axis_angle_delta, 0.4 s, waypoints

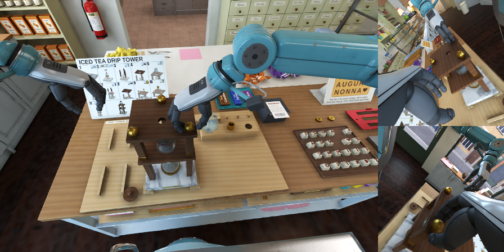R 389 -37 1105, 0 2 -100, 10 100 2, 30, tips 15 24 124, 24 70 125, 7 69 125. L 466 231 1123, 0 0 -100, -26 97 0, 36, tips 16 -21 124, 24 -72 125, 6 -72 125. Base. Camera 118 -8 1440, 63 -6 -78, -10 -100 0

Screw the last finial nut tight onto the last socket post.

right position: 0.0 0.1 0.0; rotation: 0.00 0.00 1.00 48.9; gripper: 2.9; thumb: 0.1 0.1 0.0; index: 0.0 -0.3 0.0; middle: 0.0 -0.1 0.0
left position: 0.0 0.0 0.0; gripper: 3.6; thumb: 0.1 0.1 0.0; middle: 0.0 0.0 0.0
base: 0.0 0.0 0.0
